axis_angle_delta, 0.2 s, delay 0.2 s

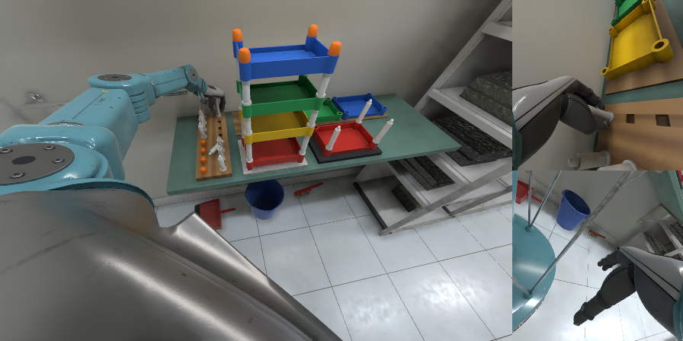R 129 -223 486, 4 -4 -100, 92 38 2, 96, tips 15 -12 123, 21 106 124, 4 106 125. L 576 622 871, 4 11 -99, -100 5 -4, 18, tips 15 -29 124, 21 -61 126, 4 -63 126. Base. Head 38 53. Camera 131 46 1342, 47 37 -80, 62 -79 0

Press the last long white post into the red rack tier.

right position: 0.0 0.0 0.0; thumb: 0.0 0.0 0.0; index: 0.0 0.0 0.0
left position: 0.0 0.1 -0.7; rotation: 0.91 -0.34 0.24 0.1; gripper: 0.0; thumb: 0.0 -0.6 -0.1; index: -0.1 0.7 -0.1; middle: 0.0 0.6 0.0
base: 0.0 0.0 0.0
